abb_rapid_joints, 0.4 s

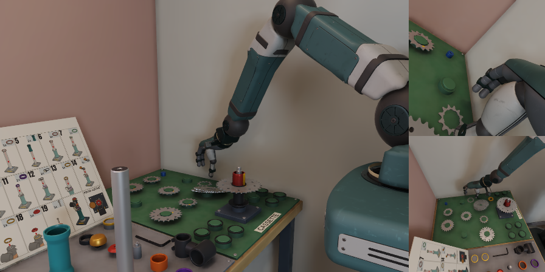R joints 25 50 97 -17 0, 670 -265 60, 21 -9 -97, 88 -41 23, 60, tips 15 9 124, 21 84 125, 4 84 125. Torso joints 646. Base. Camera 18 632 405, 58 -79 -20, -81 -59 -1
MoveAbsJ [24.8,49.8,97.3,-17.3,0.2], vmax, fine, tool0;
g_MoveTo 59.6;
Set_thumb [15.1,9.3,124.4];
Set_index [21.4,83.7,125.1];
Set_middle [4.5,84.1,125.4];
Set_torso [645.9];
Set_base [0.0,0.0,0.0];

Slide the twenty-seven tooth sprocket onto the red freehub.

MoveAbsJ [24.4,40.7,105.0,-8.0,0.1], vmax, fine, tool0;
g_MoveTo 60.1;
Set_thumb [15.2,8.9,124.4];
Set_index [21.4,84.0,125.1];
Set_middle [4.5,84.3,125.4];
Set_base [-0.1,0.0,0.0];
